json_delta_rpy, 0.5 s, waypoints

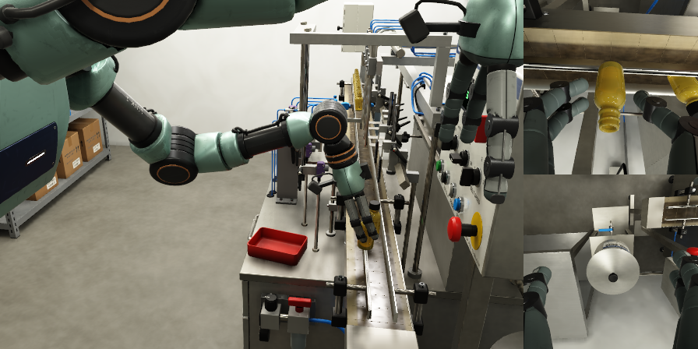R 634 11 593, 0 0 -100, 0 100 0, 126, tips 0 -75 146, 12 74 147, -12 74 147. L 578 431 271, 38 -1 -93, 1 100 0, 48, tips 0 34 145, 12 -32 147, -12 -32 147. Camera 498 -450 759, -14 91 -40, 99 15 0

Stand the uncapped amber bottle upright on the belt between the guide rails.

{"right": {"position": {"x": 0.1, "y": 0.2, "z": 0.1}}, "left": {"position": {"x": -0.3, "y": -0.7, "z": 0.4}, "grip": 0.30, "thumb": {"thumb_x": 0.0, "thumb_y": -5.0, "thumb_z": 0.0}, "index": {"index_x": 0.0, "index_y": 5.0, "index_z": 0.0}, "middle": {"middle_x": 0.0, "middle_y": 5.0, "middle_z": 0.0}}}
